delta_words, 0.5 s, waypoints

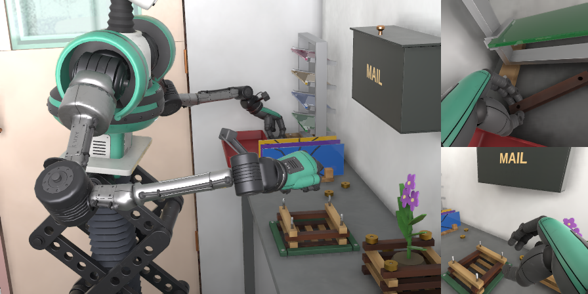R 137 429 1128, 12 71 70, 86 -43 28, 32, tips 15 23 125, 24 71 126, 6 70 125, -10 40 66, -22 39 59. L 182 625 2105, 15 97 -19, -80 0 -61, 13, tips 16 -34 123, 24 -62 125, 7 -62 125, -10 -43 56, -22 -42 51. Base. Camera 641, -1 29 96, 100 4 0

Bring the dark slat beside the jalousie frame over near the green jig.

R left 1 down 1 near 1 open 1t500500500i500500500m500500500r500500499l500500500 L away 4 ccw 5 close 13t501485495i499507498m499508497r500500500l501501500 B500500500
